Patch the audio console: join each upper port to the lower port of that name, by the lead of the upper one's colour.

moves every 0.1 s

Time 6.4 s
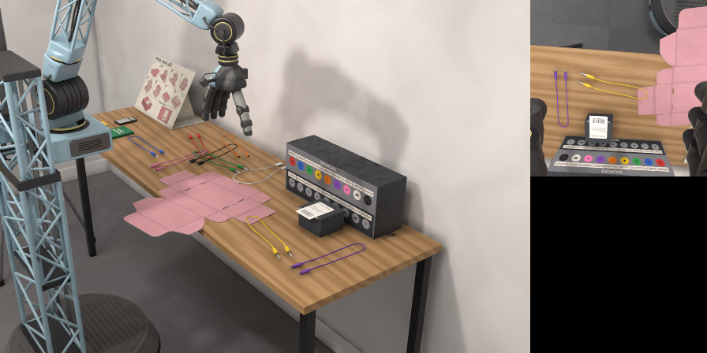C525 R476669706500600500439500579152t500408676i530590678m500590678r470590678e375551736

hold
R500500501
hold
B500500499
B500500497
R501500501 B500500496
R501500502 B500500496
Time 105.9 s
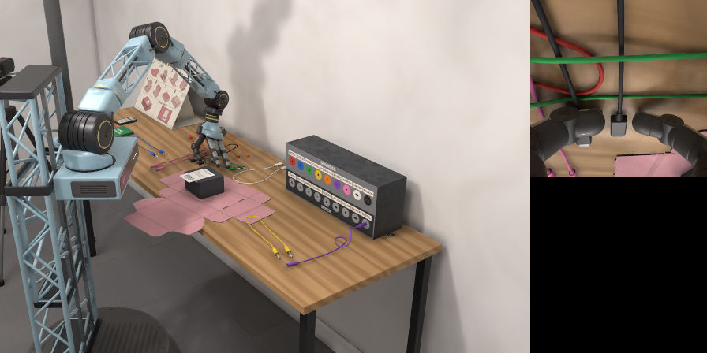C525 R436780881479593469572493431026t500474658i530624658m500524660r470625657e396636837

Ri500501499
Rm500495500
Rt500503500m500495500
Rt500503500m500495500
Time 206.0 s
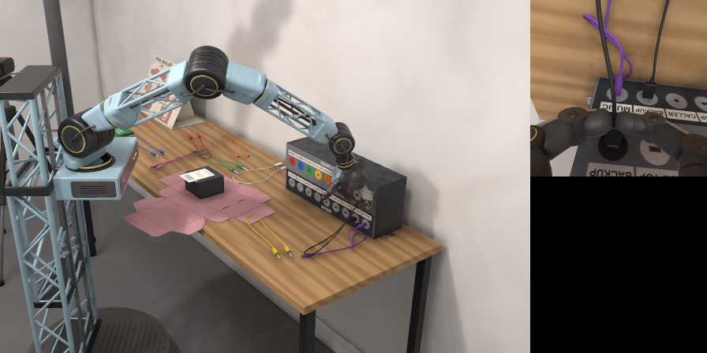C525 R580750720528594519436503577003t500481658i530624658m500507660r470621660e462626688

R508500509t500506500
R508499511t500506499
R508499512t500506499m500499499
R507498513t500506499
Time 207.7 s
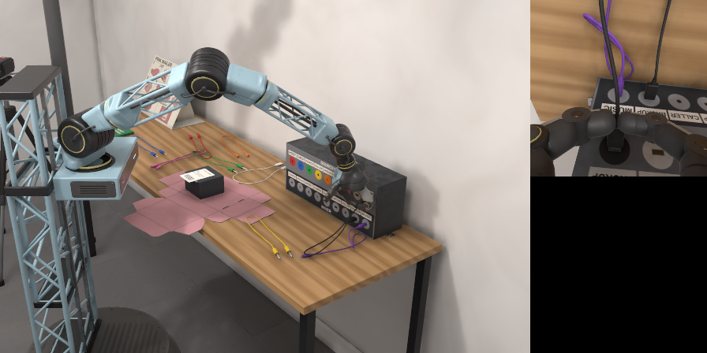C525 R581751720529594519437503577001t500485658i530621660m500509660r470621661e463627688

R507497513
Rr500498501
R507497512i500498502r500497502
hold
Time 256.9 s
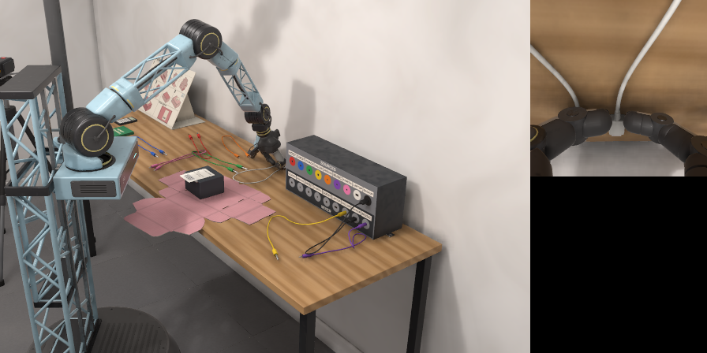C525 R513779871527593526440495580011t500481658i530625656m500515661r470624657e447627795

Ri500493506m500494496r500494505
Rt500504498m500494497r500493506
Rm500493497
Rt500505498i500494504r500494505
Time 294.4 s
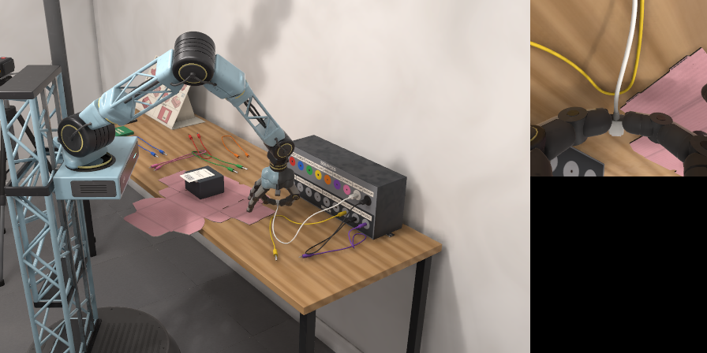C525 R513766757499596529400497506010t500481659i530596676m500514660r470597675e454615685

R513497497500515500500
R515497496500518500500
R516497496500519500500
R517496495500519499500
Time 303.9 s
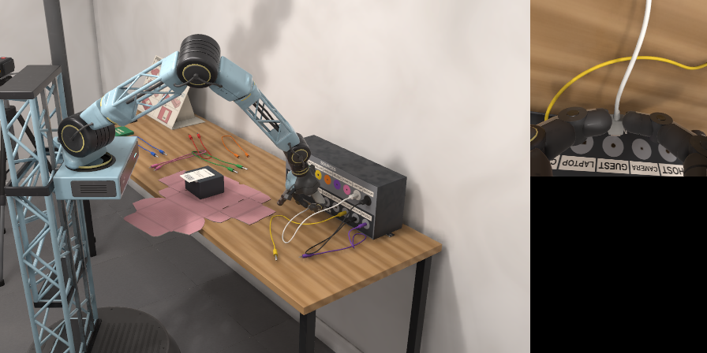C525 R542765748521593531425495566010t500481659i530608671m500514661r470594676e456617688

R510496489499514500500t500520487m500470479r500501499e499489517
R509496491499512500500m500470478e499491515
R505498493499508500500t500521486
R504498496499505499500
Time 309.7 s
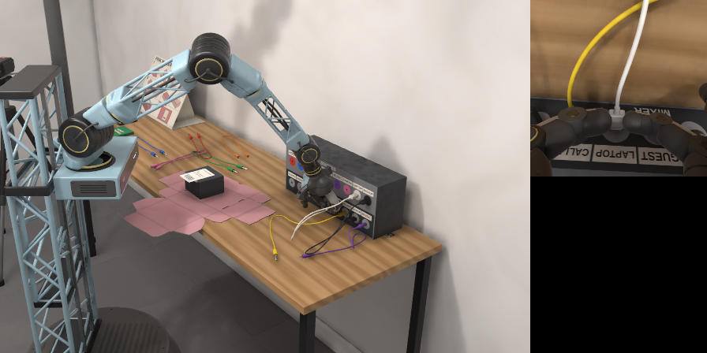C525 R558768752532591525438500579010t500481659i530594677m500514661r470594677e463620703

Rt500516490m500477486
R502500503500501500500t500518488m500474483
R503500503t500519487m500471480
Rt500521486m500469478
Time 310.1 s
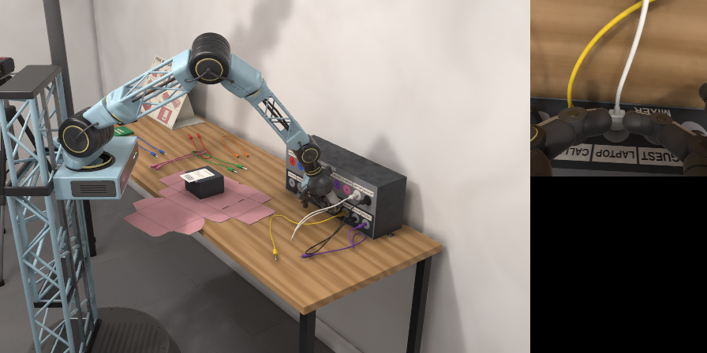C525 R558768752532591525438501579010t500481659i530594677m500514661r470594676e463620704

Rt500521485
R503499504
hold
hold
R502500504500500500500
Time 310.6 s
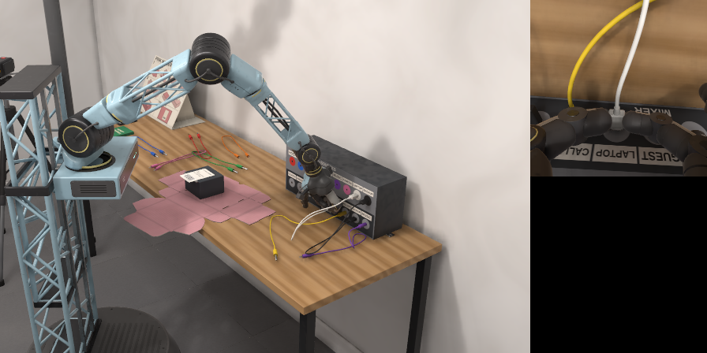C525 R559768752532591525438501578010t500481659i530594677m500514661r470594676e463620704

hold
R502502504500500500500
R502502504500499500500
hold
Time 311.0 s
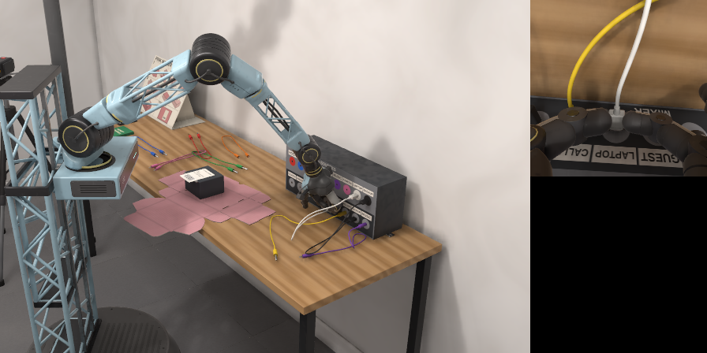C525 R559768752532591525437501578010t500481659i530594677m500514661r470594676e464620703

R502501505
hold
R503501505
hold
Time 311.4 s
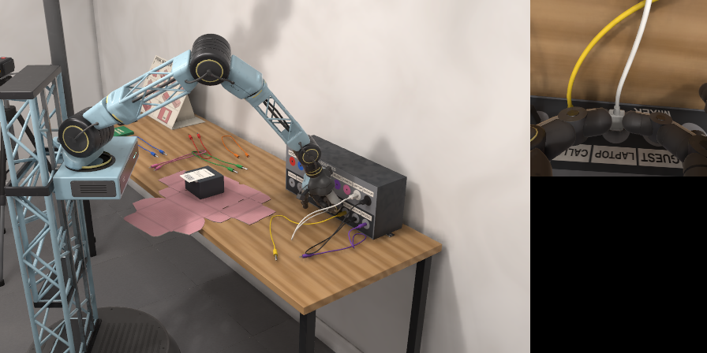C525 R559768752532591525437501578010t500481659i530594677m500514661r470594676e464621703

hold
R503501504
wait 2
R502501504
R502501503t500517489m500476485
R501500502t500506497m500491496
R500500501t500499500m500499500
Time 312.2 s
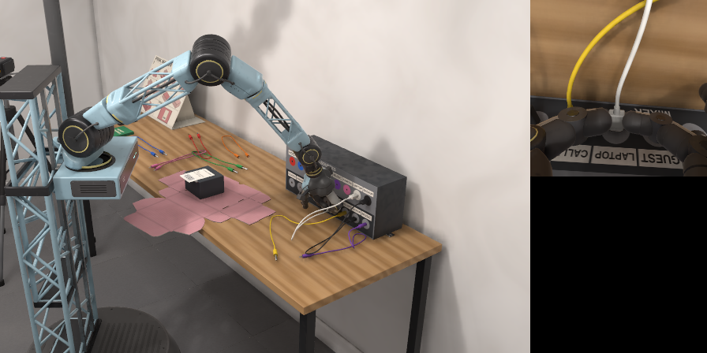C525 R559768752532591525437501577010t500481659i530594677m500514661r470595676e464621703

Rm500501500
Rt500499500
Rt500498500m500502500
R500500500t500496500m500504500
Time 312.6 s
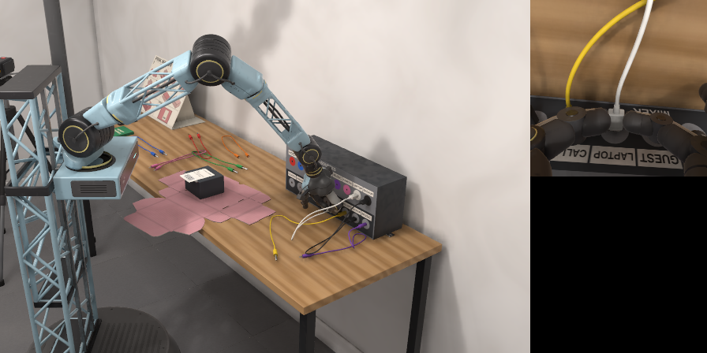C525 R559768752532591525436501577011t500480659i530594677m500514661r470595676e464621703

R500500500499500501500t500494500i500510495m500507500r500507497
R499502500497500501500t500496499i500517491m500507499r500516492
R497505500494500503500i500521487r500527483
R495507500490500504500t500500499i500519487r500520487
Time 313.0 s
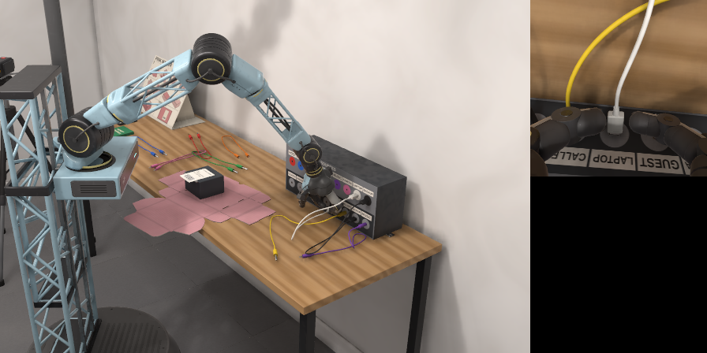C525 R558769752531592523436502577022t500475659i530606671m500521660r470605671e464620707

R496506499489500504500i500514489r500514489
R496505500491500503500i500510492r500506495
R497503499r500504497
R499501499498500501500
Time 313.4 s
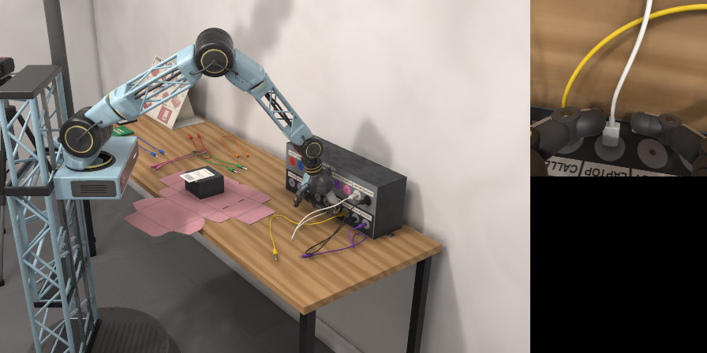C525 R556772752526596511436508576024t500475658i530623659m500522660r470623658e465619719

hold
hold
R501502499r500502498
R502504497501500501500t500502500m500498500r500502498
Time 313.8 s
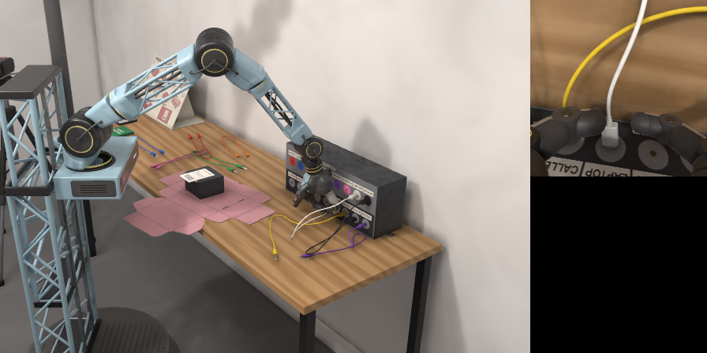C525 R557772751526596510436509576023t500476658i530624657m500522660r470623659e465619719

R502505497t500505500m500495500
R502506497502500502500
R502506498t500503501m500495500
Rt500503501m500495500
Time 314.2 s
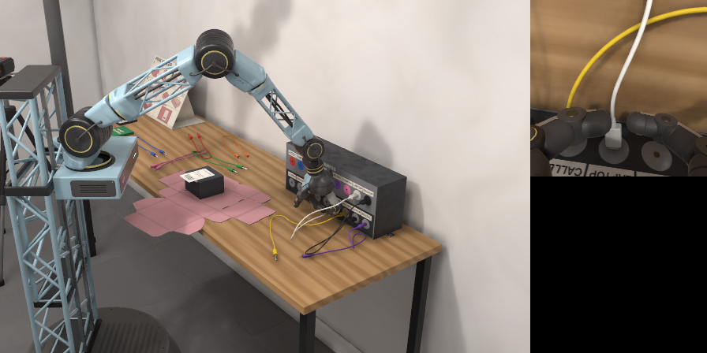C525 R557772751525596511436508576013t500481657i530624657m500518660r470622659e466620717

Rt500502501m500495500
Rt500503501m500495500
R501504500501500501500t500503501m500495500
Rt500503501m500495500
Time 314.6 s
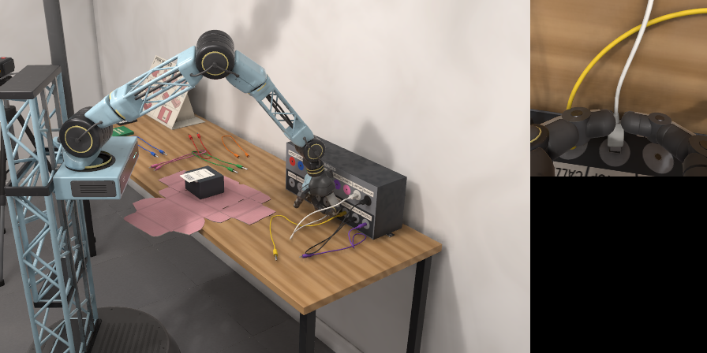C525 R557773750525596511436508576003t500485657i530624657m500512660r470622659e466620717

R499501501t500504501m500495500
R498499501500499500500t500504500m500495500
R498497502t500505500m500495500
R499496504499500499500t500505499m500494499
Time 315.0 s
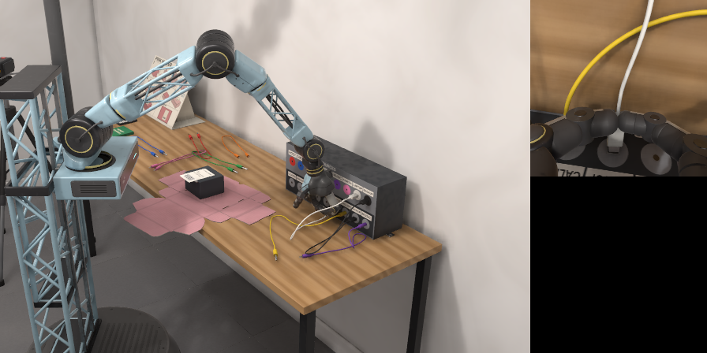C525 R557772751525596511435508576000t500488659i530624657m500508661r470622659e466620718

R500497504t500505499
R502498505t500506499
R504499506t500503498m500497497r500502498
R506499507t500505496i500498502m500494495r500501499
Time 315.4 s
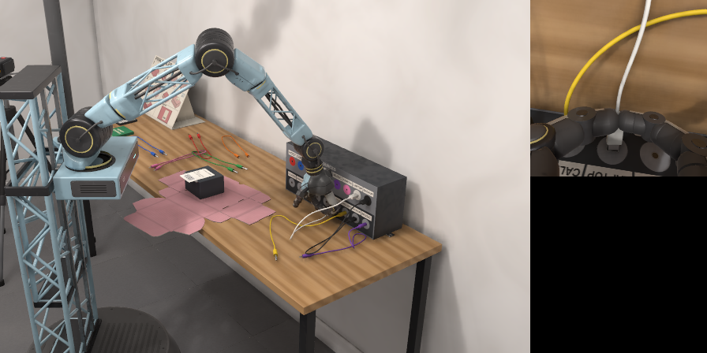C525 R557772751525596510436509577000t500489660i530624657m500508662r470622659e466619719

R506499509t500506495i500496504m500492494r500499500
R507498510t500515489i500493506m500478484r500497502
R507498512t500519486i500492506m500473479r500495504
R507497512t500518487i500492506m500475480r500495504
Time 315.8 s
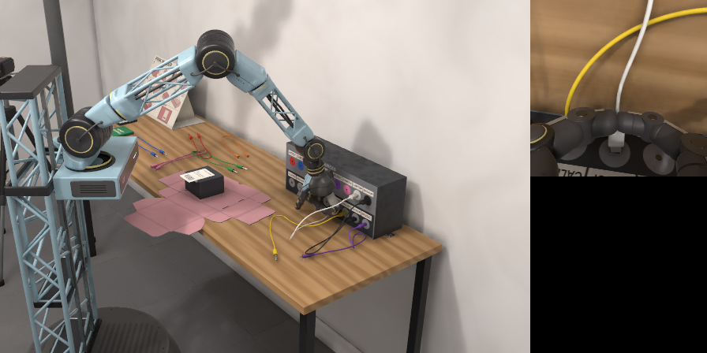C525 R557773751525596510437508577000t500489658i530618663m500506660r470615665e466621719

R507496513t500514490i500492506m500480485r500495504
Rt500511492i500492505m500485489r500491506
Ri500492505m500483488r500489507
Rt500517487i500492505m500475480r500495503
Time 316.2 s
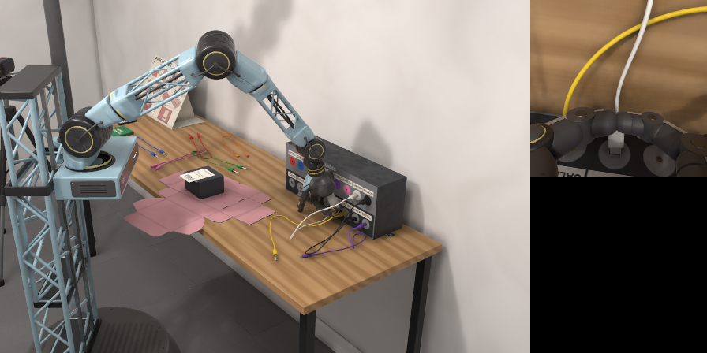C525 R557773751524597510437508577000t500488658i530608670m500505660r470606672e467621720

Rt500520485i500492505m500472477
R505494511i500492505
R504493510t500520486i500494503m500472478r500499500
R504493509i500496502
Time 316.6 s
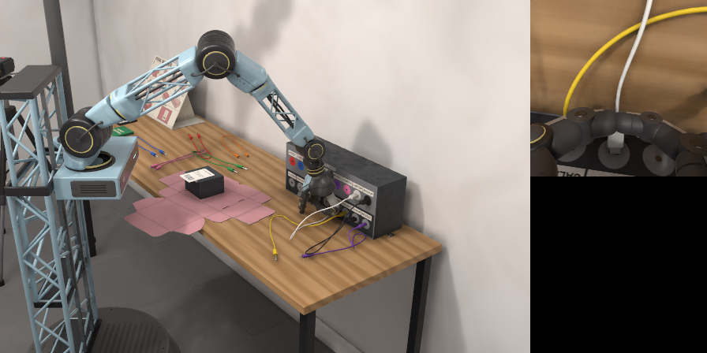C525 R557773751524596510437508577000t500488658i530601674m500504659r470604673e466621719

R504493509t500521486r500498501
R505494510i500498501r500497502
R507495512t500516489m500479484
R508497513t500513491i500494503m500484487r500493503
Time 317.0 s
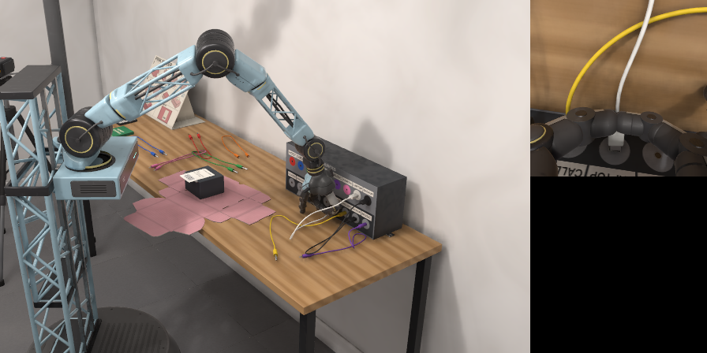C525 R557772751525596510437508577000t500488658i530598675m500505659r470601674e466620719

R508498514t500510493i500492504m500487490r500493503
R508497514t500508494i500491504m500491492r500492504
Rt500510493i500496502m500488490r500495502
Rt500516487i500501499m500479481r500499500
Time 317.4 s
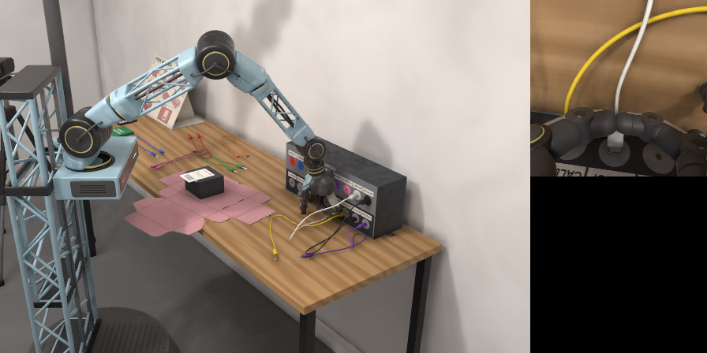C525 R557773751524597510437508577000t500487658i530594677m500505659r470594678e466621719

Rt500517486m500478480r500503498
Rt500516487i500501499m500479481r500502498
R507495513t500512490i500496502m500483485r500497501
R506496512t500509493i500491504m500488490r500492503
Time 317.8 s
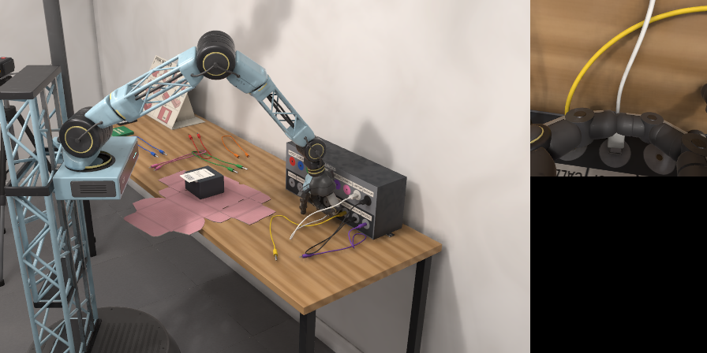C525 R558773751524597510437508577000t500488656i530595676m500505657r470593677e466621719

R505496511t500507494m500491492r500491503
R504498509t500507495i500493503m500492493r500493503
R503499509t500510492i500497501m500487488r500499500
R505500509t500514490i500499500m500482484r500505498
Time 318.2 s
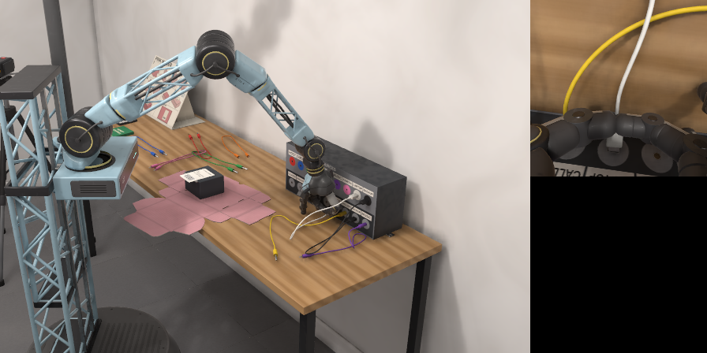C525 R557773751524596511437507577000t500487655i530593678m500505655r470585680e466621718

R506501510t500513491i500500499m500482485r500507497
R508500510t500510494i500497501m500485489r500501500
R509499511t500507496i500492503m500489493r500493502
R509498511t500504499i500491503m500494497r500491503
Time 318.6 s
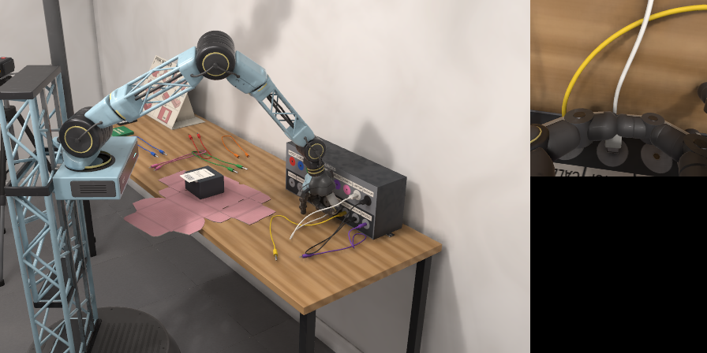C525 R557773751524597511436507577000t500488653i530592677m500505654r470588679e467621718

R509498511t500501501i500491503m500499500r500491503
Rt500500501m500501501r500496501
Rt500507497i500500501m500490494r500509497
Rt500513491i500503499m500480484r500514495
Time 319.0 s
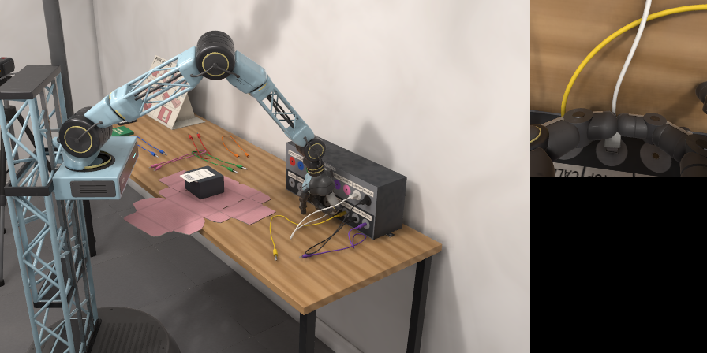C525 R557773752524597511436507577000t500487654i530591678m500507655r470580681e466621718

Ri500503499
Rt500512492m500482486
R503499506t500508497i500495502m500486492r500495502
R501503504t500508496i500495502m500483490r500496502
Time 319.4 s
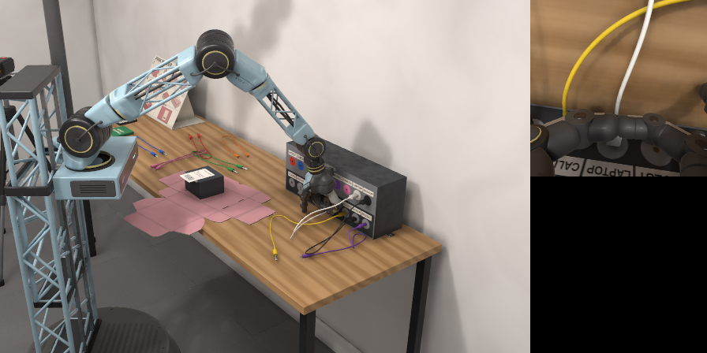C525 R558771752525596511436508577000t500489651i530593677m500506653r470593677e466620719

R497502501t500503499i500505498m500492496r500505498
R495503499t500491504i500521489m500509504r500521490
R495503499t500482506i500523487m500521507r500531481
R497503498t500481506i500517490m500522507r500525483
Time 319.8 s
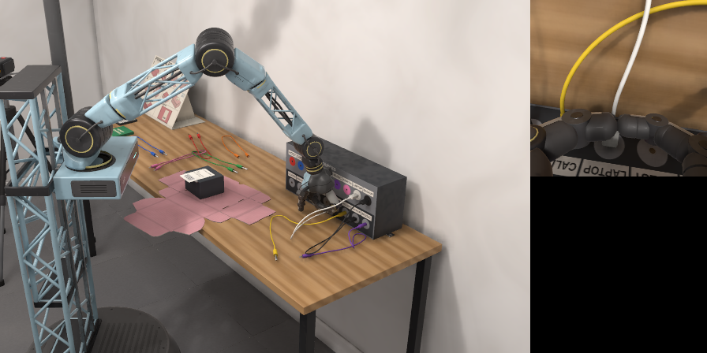C525 R557771752526596510436509576005t500484652i530606670m500512656r470609670e465619720

R499502498t500484507i500516489m500515505r500516488
Rt500493504i500512491m500504502
Rt500500501i500509492m500499500
R499498501t500503501m500497500r500501499
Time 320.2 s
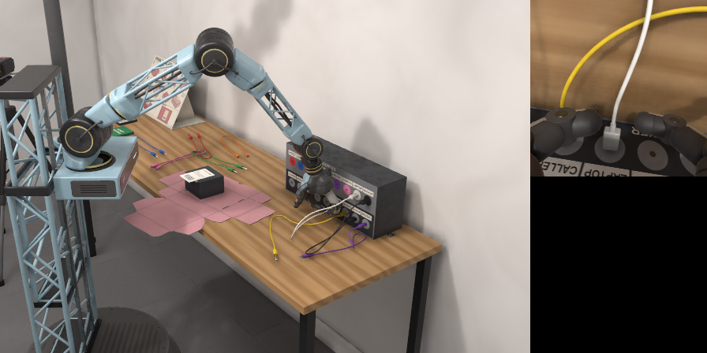C525 R556772752526596510436509576031t500471658i530621660m500526661r470624657e465619719

R498498500t500505501i500505496
R498497499t500506501i500503497m500497500
Rt500503500
Ri500505496
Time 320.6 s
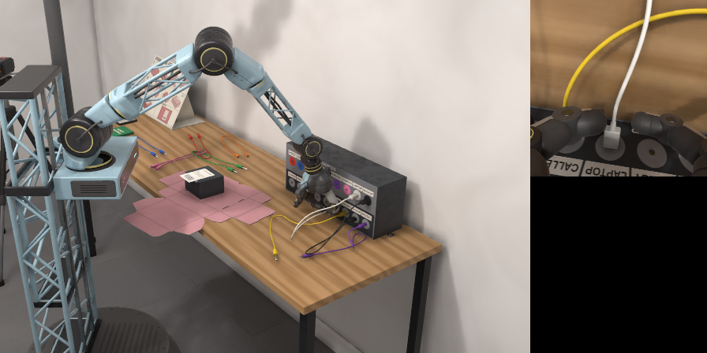C525 R556771751526596510436509576023t500477658i530620661m500523660r470624657e465618719

R499500500i500505496m500499500
Rm500499500
hold
R502501501m500499500
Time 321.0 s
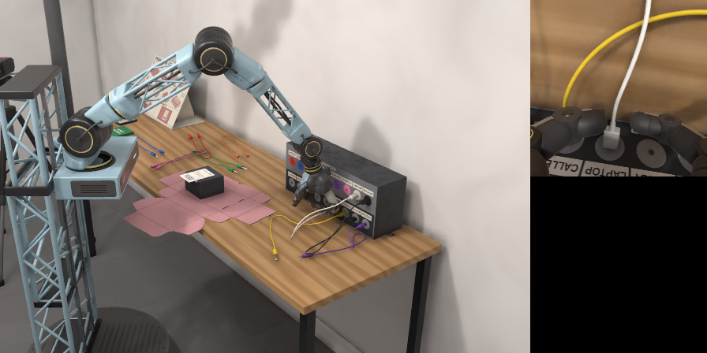C525 R556771751525596510436509576022t500477658i530624658m500522660r470624657e465618719

R503503501t500501500m500498500
R504504501t500505500m500495500
R503503501m500495500
R502502501m500495500
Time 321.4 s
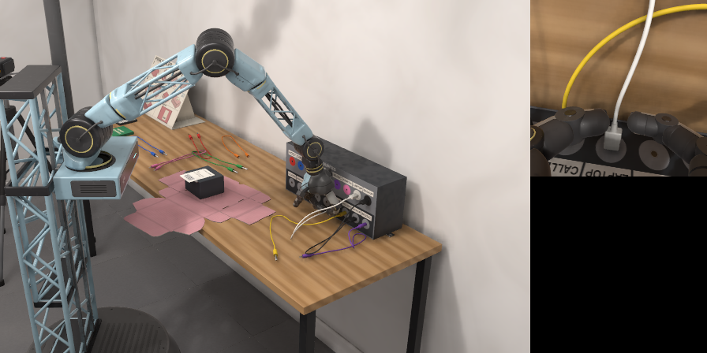C525 R557772752525596510436509576015t500480658i530624657m500518660r470624657e466619719

Rt500504500m500495500
Rm500495500
Rt500504500m500495500
Rt500498500m500495500
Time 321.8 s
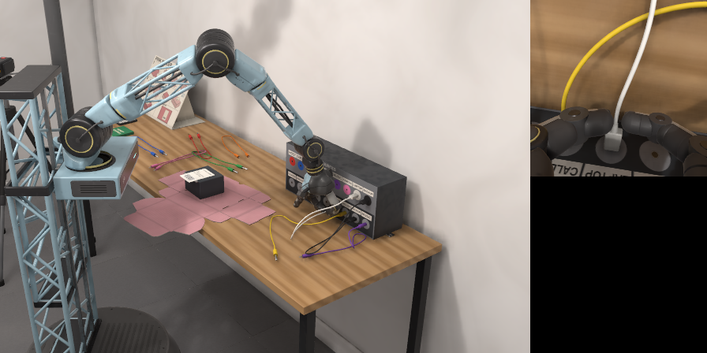C525 R557772752525596510436509576006t500483658i530624657m500512660r470624657e466620719

R500499501m500495500
R501499502m500495500
R502498503m500495500
R503499504t500502499m500499499
